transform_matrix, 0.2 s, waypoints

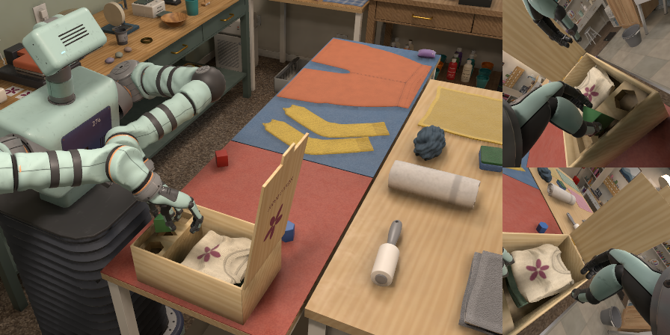R 518 -167 223, 5 2 -100, 91 41 5, 30, tips 12 18 104, 18 60 105, 3 61 105. L 406 -92 145, 4 1 -100, -100 1 -4, 29, tips 13 -16 104, 18 -57 105, 3 -60 105. Base. Camera 1074 -869 1004, -39 71 -58, 89 46 -3
right matrix: -0.412 0.910 0.050 0.518 0.911 0.412 0.018 -0.167 -0.005 0.053 -0.999 0.223; gripper: 0.030; thumb: 0.012 0.018 0.104; index: 0.018 0.060 0.105; middle: 0.003 0.061 0.105
left matrix: -0.014 -0.999 0.044 0.406 -1.000 0.014 0.006 -0.092 -0.007 -0.044 -0.999 0.145; gripper: 0.029; thumb: 0.013 -0.016 0.104; index: 0.018 -0.057 0.105; middle: 0.003 -0.060 0.105
base: 0.000 0.000 0.000

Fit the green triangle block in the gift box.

right matrix: -0.412 0.910 0.050 0.518 0.911 0.412 0.017 -0.167 -0.006 0.053 -0.999 0.223
left matrix: -0.016 -0.999 0.045 0.407 -1.000 0.017 0.006 -0.091 -0.006 -0.044 -0.999 0.146; gripper: 0.015; thumb: 0.013 -0.022 0.103; index: 0.017 -0.054 0.105; middle: 0.003 -0.057 0.104
